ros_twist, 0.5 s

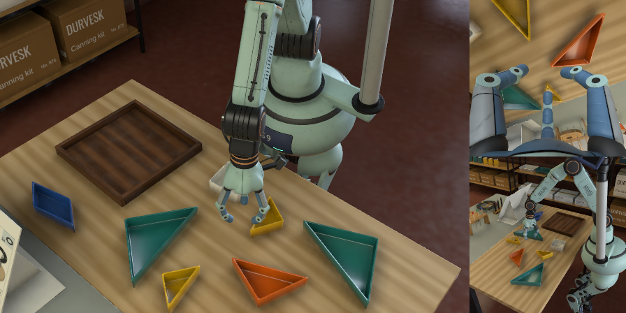R 423 189 160, 9 8 -99, 81 57 12, 56, tips 0 -43 147, 28 16 147, -28 16 147. Base. Camera 1063 696 1130, -55 -46 -70, -64 77 1

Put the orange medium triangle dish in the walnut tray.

twist: {linear: {x: 0.022, y: 0.163, z: -0.141}, angular: {x: 0.02, y: -0.04, z: -0.40}}
gripper: {position: 0.021}
thumb: {thumb_x: 0.000, thumb_y: 0.025, thumb_z: -0.004}
index: {index_x: -0.022, index_y: -0.013, index_z: -0.008}
middle: {middle_x: 0.022, middle_y: -0.013, middle_z: -0.008}
cmd_vel: {linear: {x: 0.000, y: 0.000}, angular: {z: 0.000}}
